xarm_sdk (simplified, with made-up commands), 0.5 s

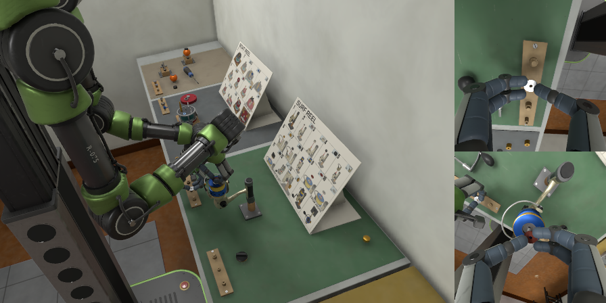R 355 -9 983, 0 0 -100, 64 -77 0, 6, tips 0 -12 129, 12 12 130, -12 11 130. L 290 155 819, -1 0 -100, -100 0 1, 9, tips 0 14 130, 12 -12 131, -12 -13 131. Base. Camera 217 -796 1725, 18 76 -62, 94 -31 -10
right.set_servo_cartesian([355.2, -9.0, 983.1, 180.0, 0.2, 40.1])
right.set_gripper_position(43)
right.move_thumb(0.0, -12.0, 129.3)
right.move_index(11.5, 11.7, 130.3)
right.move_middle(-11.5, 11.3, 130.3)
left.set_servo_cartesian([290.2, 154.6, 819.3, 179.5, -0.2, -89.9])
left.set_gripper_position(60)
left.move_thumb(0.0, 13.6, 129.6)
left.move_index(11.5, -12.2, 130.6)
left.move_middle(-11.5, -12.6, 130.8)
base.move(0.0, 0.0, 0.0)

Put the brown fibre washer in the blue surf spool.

right.set_servo_cartesian([358.5, -2.1, 982.7, 180.1, 0.0, 39.9])
right.set_gripper_position(2)
right.move_thumb(0.0, -6.4, 125.9)
right.move_index(11.5, 8.4, 128.9)
right.move_middle(-11.5, 8.4, 129.3)
left.set_servo_cartesian([289.9, 154.4, 819.4, 179.5, -0.2, -89.9])
left.set_gripper_position(0)
left.move_thumb(0.0, 7.5, 126.4)
left.move_index(11.5, -8.1, 128.5)
left.move_middle(-11.5, -9.1, 129.2)
